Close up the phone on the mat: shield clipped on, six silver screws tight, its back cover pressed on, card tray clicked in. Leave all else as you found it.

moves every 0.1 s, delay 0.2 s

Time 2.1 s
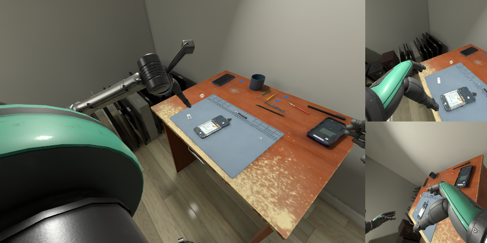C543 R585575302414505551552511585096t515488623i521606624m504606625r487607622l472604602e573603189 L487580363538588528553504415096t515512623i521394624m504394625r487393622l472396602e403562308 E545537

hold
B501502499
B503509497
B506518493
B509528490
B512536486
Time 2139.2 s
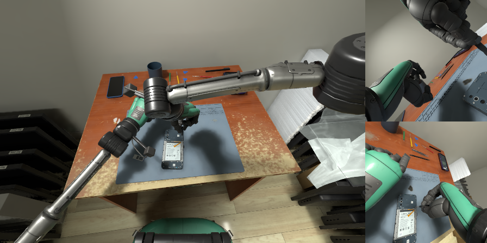C552 R501600321501599488560510580000t513538624i521548622m504554623r491533567l481534562e568531298 L479605348527564572461576448011t517471607i518435608m506457574r490460566l479460560e413592229 E500544

R501501501499519500500
R501501501500519499500
R501500500500519499500e490500501
R501501500500518500500e490494501
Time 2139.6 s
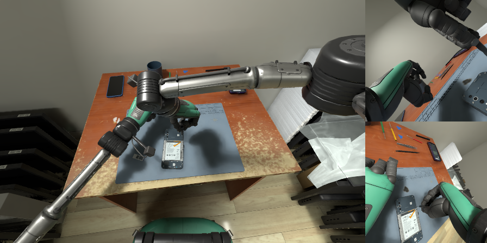C552 R501599321498599488576510564000t513538624i521548622m504554623r491533567l481534562e564533298 L479604348527564572461576448011t517471607i518435608m506457574r490460566l479460560e413592229 E500544

R501501500500518500500
R502501501500518500500e490495501
R501501500499516500500e492492501
R501500501499513500500
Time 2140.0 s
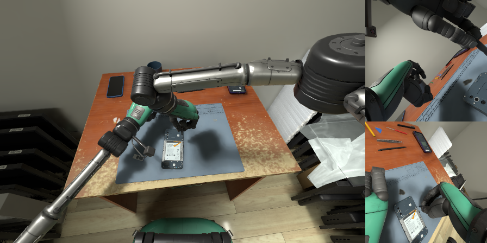C552 R501599321495599489590509543000t513538624i521548622m504554623r491533567l481534562e561531298 L479604348527564572461576448011t517471607i518435608m506457574r490460566l479460560e413592229 E500544

hold
R500501500500503500500
hold
hold
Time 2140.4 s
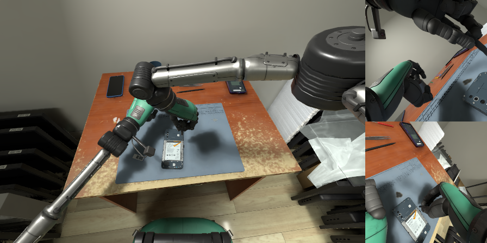C553 R501599321494599489595509531000t513538624i521548622m504554623r491533567l481534562e559530298 L479604348527564572461576448011t517471607i518435608m506457574r490460566l479460560e413592229 E500544

hold
hold
hold
hold
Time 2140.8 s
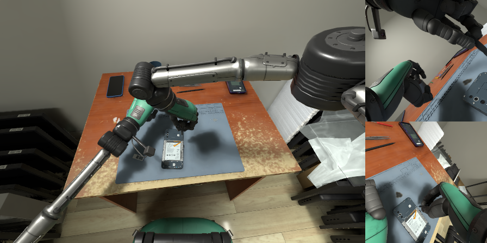C552 R501599321494599489595509531000t513538624i521548622m504554623r491533567l481534562e559530298 L479604348527564572461576448011t517471607i518435608m506457574r490460566l479460560e413592229 E500544

hold
hold
hold
hold
